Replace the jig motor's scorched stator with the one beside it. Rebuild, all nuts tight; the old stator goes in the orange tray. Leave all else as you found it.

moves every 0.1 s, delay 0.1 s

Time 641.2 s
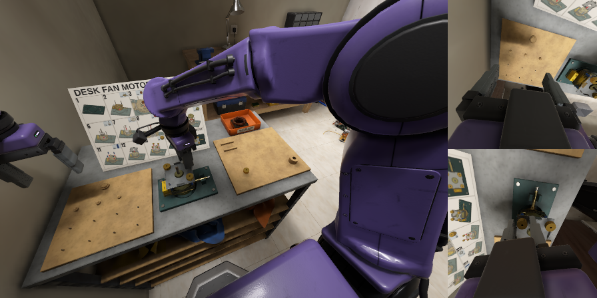C545 R473592328500600500560500420031e538508284 L400576305500600500592500538094e422505225 E477546

R500499500500422500500
R500500500500422500500e523515537
R500500501500422500500
R500500501500422500500
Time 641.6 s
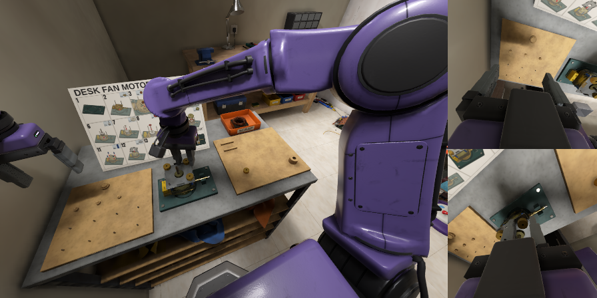C545 R473592328500600500600500504031e546511295 L400576305500600500592500538094e422505225 E477546

R501500501500422500500e518523535
R501500500500423500500
R500500500500423500500e514527533
R500500500500423500500
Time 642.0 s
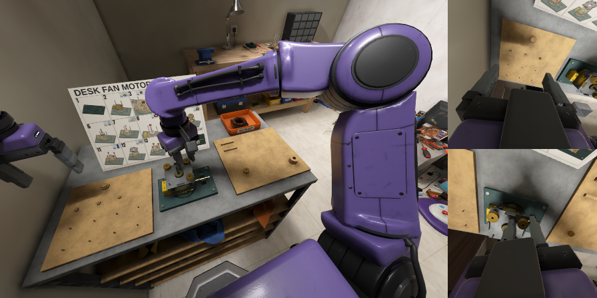C545 R473592328500600500563500578031e552518306 L400576305500600500592500538094e422505225 E477546

R500500500500422499500e510529529
R500500500500422499500
R500500501500422500500
R500500501500422500500e505531523
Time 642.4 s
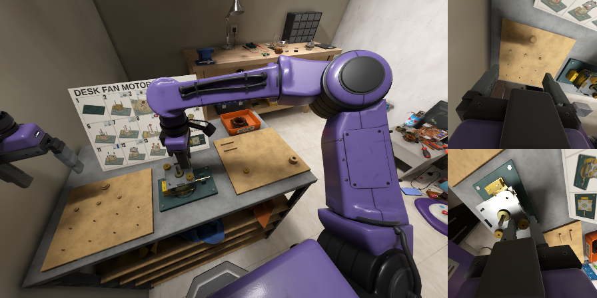C545 R473592328500600500494500600031e555526316 L400576305500600500592500538094e422505225 E477546

R500500500500422500500
R500500500500422500500
R500500500500422500500e501531518
R501500500500422500500
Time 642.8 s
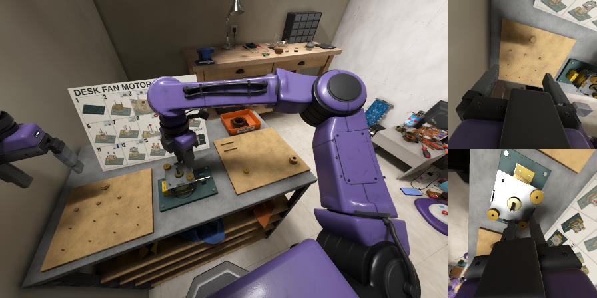C545 R473592328500600500415500552031e557535322 L400576305500600500592500538094e422505225 E477546

R500500500500423500500e499533516
R500500500500422500500
R500500500500422500500e496533513
R500500500500422500500
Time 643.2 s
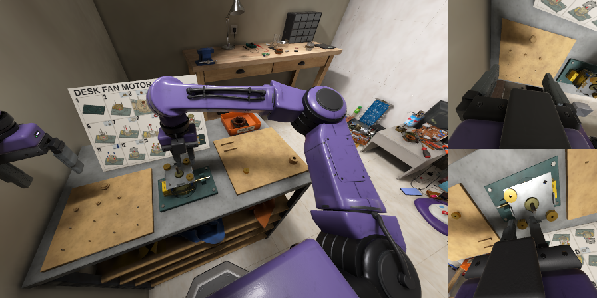C545 R473592328500600500402500481031e557545327 L400576305500600500592500538094e422505225 E477546

R500500501500422500500e494533510
R500500501500422500500
R500500500500422500500e492533507
R500500500500423500500
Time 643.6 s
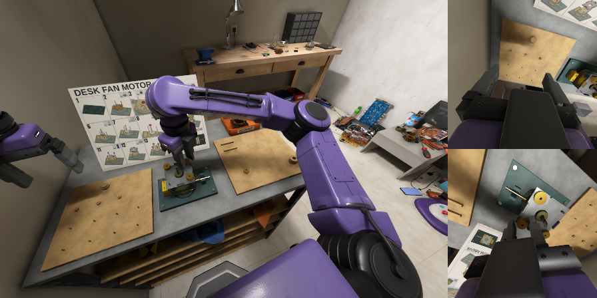C545 R473592329500600500459500409031e555555331 L400576305500600500592500538094e422505225 E477546

R500501500500422500500
R500500500500422500500e488530503
R500500500500422500500
R500500500500422500500
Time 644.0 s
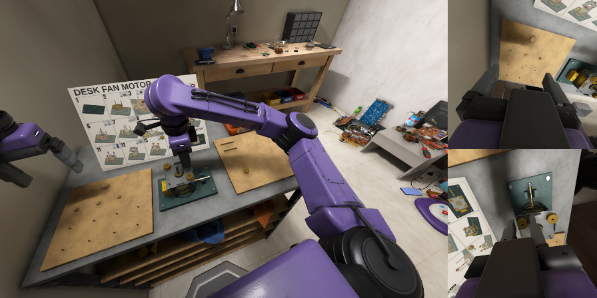C545 R473592328500600500542500409031e552565332 L400575305500600500592500539094e422505225 E477546

R500501500500426500500e488525501
R500501500500446500500
R500500500500469500500
R500500500
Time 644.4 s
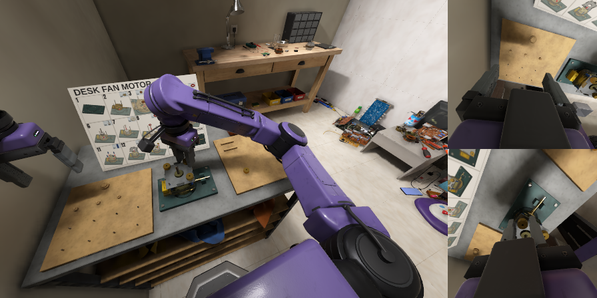C545 R473592328500600500592500460031e549573332 L400575305500600500592500539094e422505225 E477546

hold
hold
hold
R500500500500500500469
hold
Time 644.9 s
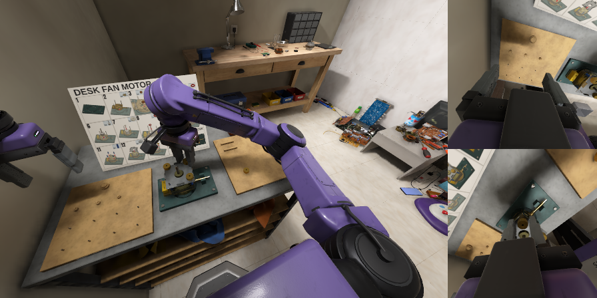C545 R473592328500600500594500466031e548574332 L400576305500600500592500538094e422505225 E477546

hold
hold
R500500500500504500500
R500500500500524499500
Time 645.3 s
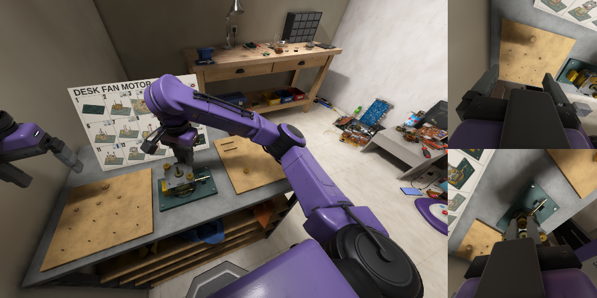C545 R473592329500600500594500466021e548574332 L400576305500600500592500538094e422505225 E477546

R500500499500547499500e505485500
R500500499500566500500 Le500499500
R500500499500574500500
R500500499500578500500e512471499
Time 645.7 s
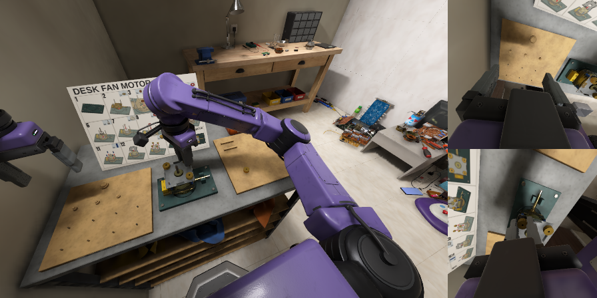C545 R473591328500600500568500426021e550570332 L400575305500600500592500539094e422505225 E477546

R500500499500579500500
R500500499500579500500
R500500499500579500500e509466494
R500500499500580500500
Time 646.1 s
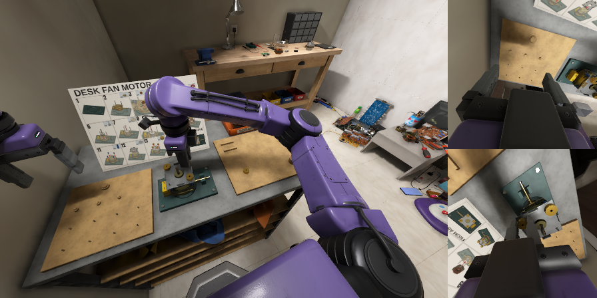C545 R473592328500600500500500400021e553562332 L400576305500600500592500538094e422505225 E477546

R500500499500580500500e507469492
R500500499500580500500
R500500499500579500500e504469489
R500500499500579500500
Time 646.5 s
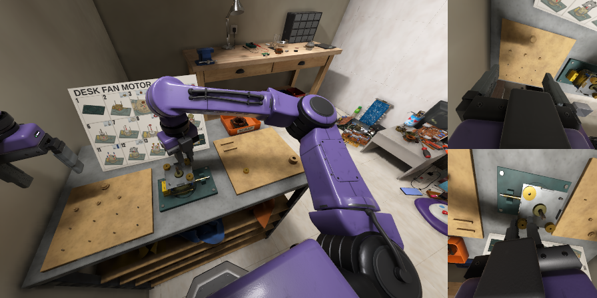C545 R473592329500600501424500435021e556551329 L400576305500600500592500539094e422505225 E477546

R500500499500579500500e502469487
R500500499500579500500
R500500499500579500500e500469484
R500500499500579500500
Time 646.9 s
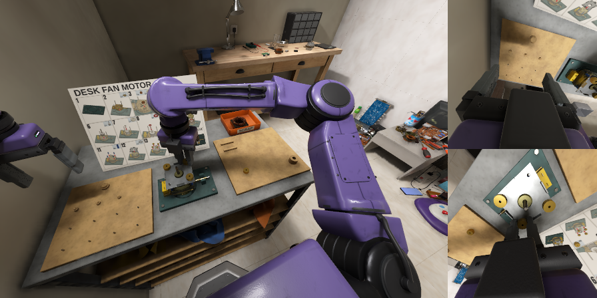C545 R473592329500600501401500516021e557541325 L400576305500600500592500538094e422505225 E477546

R500500499500580500500e498470481
R500500499500580500500
R499500499500579500500
R499500499500579500500e493471476
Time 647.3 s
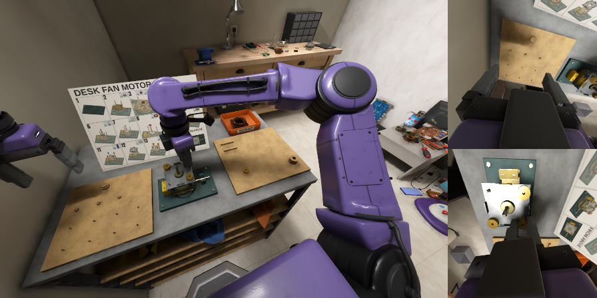C545 R473592329500600500457500590021e556532320 L400576305500600500592500538094e422505225 E477546

R499500499500579500500
R499500499500579500500
R499500500500579500500e488473471
R499500500500579500500
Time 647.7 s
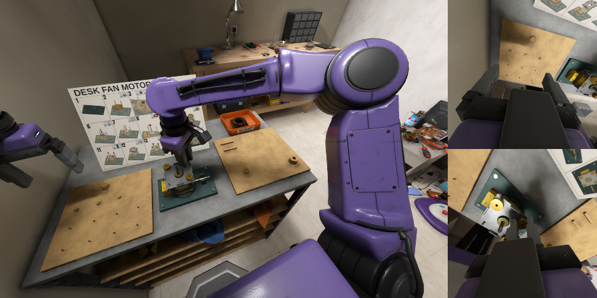C545 R473592328500600500541500591021e554522311 L400576305500600500592500538094e422505225 E477546

R499500500501579500500e485477468
R500500500501579500500
R500500500501579500500
R500500500501580500500e479482463
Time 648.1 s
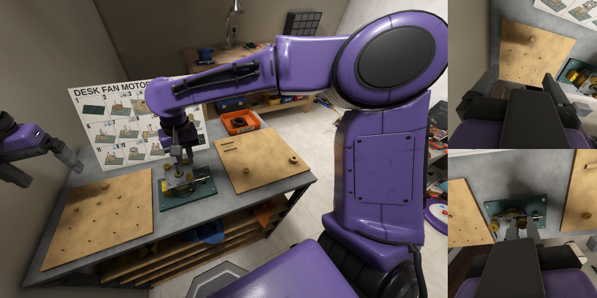C545 R473592328500600500596500529021e549514302 L400576305500600500592500538094e422505225 E477546

R500500500501580500500
R500500500500579500500
R500500500500579500500e475490464
R500500500500579500500
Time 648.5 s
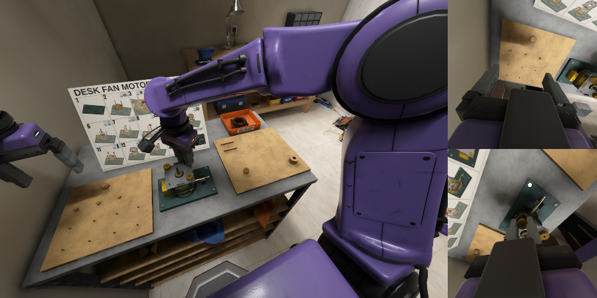C545 R473592328500600500584500446021e542509290 L400576305500600500592500539094e422505225 E477546

R500499500501579499500
R500500500501579499500
R500499500501575499500e474502469
R500499500500555500500
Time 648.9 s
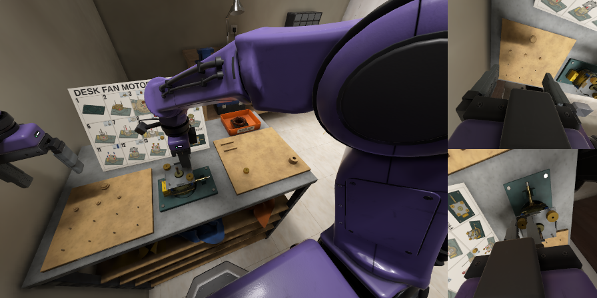C545 R473592328500600500513500401021e534507279 L400576305500600500592500538094e422505225 E477546

R500499500500532500500
hold
hold
hold
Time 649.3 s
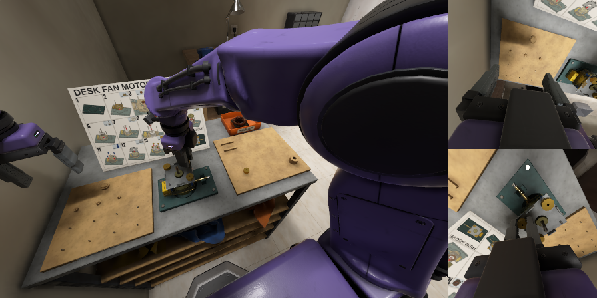C545 R473592328500600500476500403021e530508274 L400576305500600500592500539094e422505225 E477546

hold
R500499500500494500510
R500499500500486500500
R501500499500466500500
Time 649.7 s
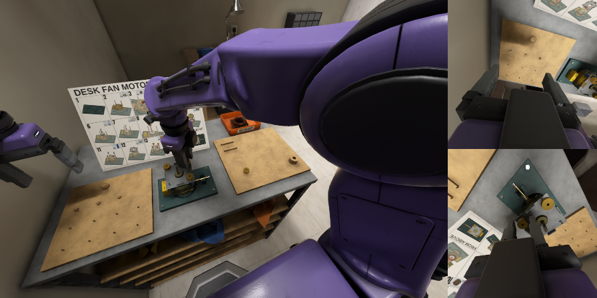C545 R473592329500600500478500402031e530508274 L400576305500600500592500538094e422505225 E477546

R500501499500447500500
R500500500500432500500
R500500500500426500500e525501532
R500500500500423500500
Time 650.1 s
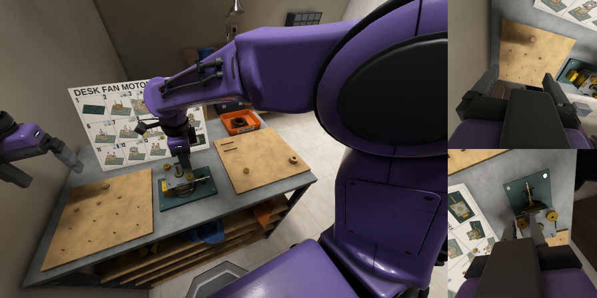C545 R473592328500600500523500403031e534507279 L400576305500600500592500538094e422505225 E477546

R500500500500422500500
R500500501500422500500e526510537
R500500501500422500500
R501499501500422500500
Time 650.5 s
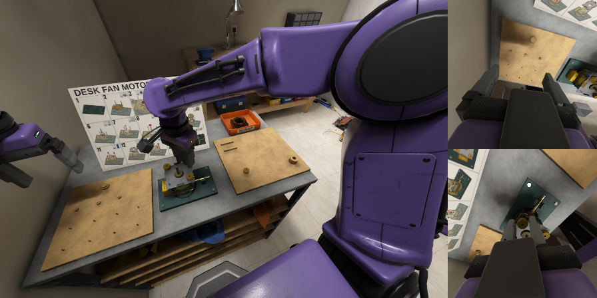C545 R473592328500600500593500462031e542509290 L400576305500600500592500538094e422505225 E477546

R501499500500422500500e522517536
R500499500500423500500
R500500500500423500500e518523536
R500500501500423500500
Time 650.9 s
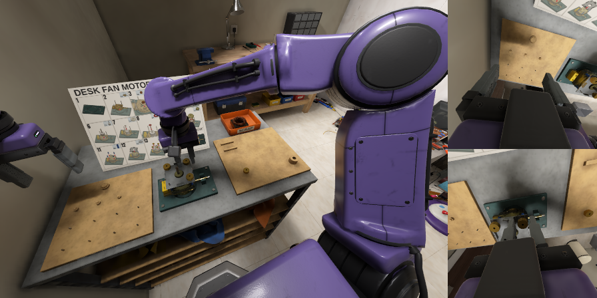C545 R473592328500600500594500535031e549514301 L400576305500600500592500538094e422505225 E477546

R500500500500422500500
R500500500500422499500e512528530
R500500500500422499500
R500500500500422499500
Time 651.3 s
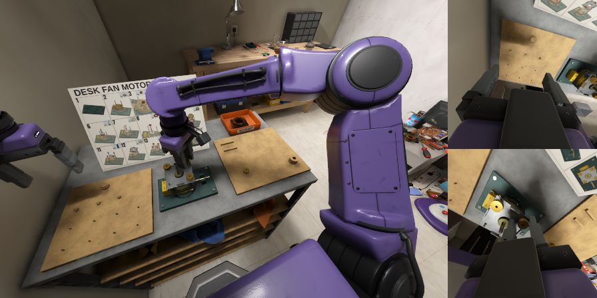C545 R473592328500600500526500597031e554521311 L400576305500600500592500538094e422505225 E477546

R500500501500422500500e507530525
R500500500500422500500
R501500500500422500500e505531522
R500500500500423500500
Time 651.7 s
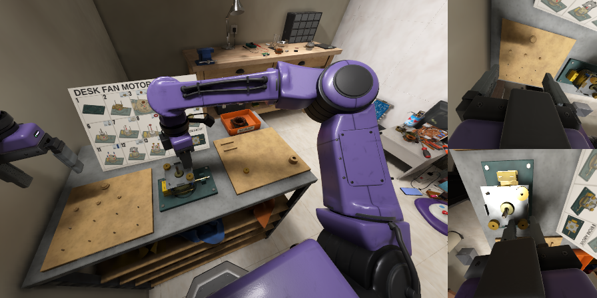C545 R473592328500600500444500583031e556531319 L400576305500600500592500538094e422505225 E477546

R500500500500423500500e501532519
R500500501500422500500
R500500501500422500500
R500500501500422500500e497532514
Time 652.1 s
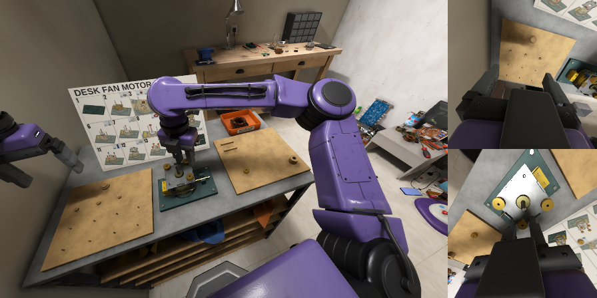C545 R473592328500600500403500523031e557540325 L400576305500600500592500538094e422505225 E477546

R500500500500422500500
R500500500500422500500e495534512
R500500500500422500500
R500500500500422500500e493534509
